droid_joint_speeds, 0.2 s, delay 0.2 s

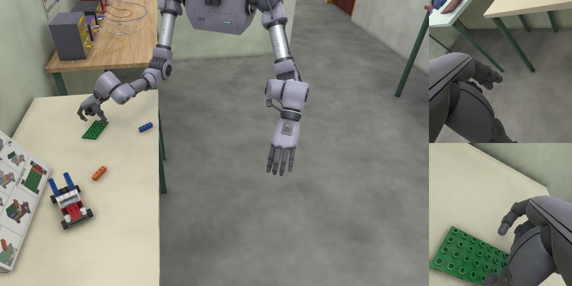R joints 26 0 75 -38 -96 80, 542 -378 46, 0 -2 -100, 7 -100 2, 35, tips 16 12 113, 24 81 115, 5 44 74, -11 40 66, -27 38 59. L joints 26 26 93 25 -82 1, 592 425 134, 0 0 -100, -100 0 0, 96, tips 15 12 123, 26 -105 124, 5 -106 125, -16 -106 122, -40 -102 103. Torso joints 387. Base. Camera 1418 541 846, -72 -30 -62, -38 93 0

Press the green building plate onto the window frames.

[0.00, 0.00, -0.02, 0.00, 0.02, 0.01, 0.63, 0.000, 0.000, 0.000, 0.000, 0.000, 0.000, 0.000, 0.000, 0.000, 0.000, 0.000, 0.000, 0.000, 0.000, 0.000, 0.00, 0.00, 0.00, 0.00, 0.00, 0.00, 0.00, 0.000, 0.000, 0.000, 0.000, 0.000, 0.000, 0.000, 0.000, 0.000, 0.000, 0.000, 0.000, 0.000, 0.000, 0.000, 0.000, 0.000, 0.000, 0.00]
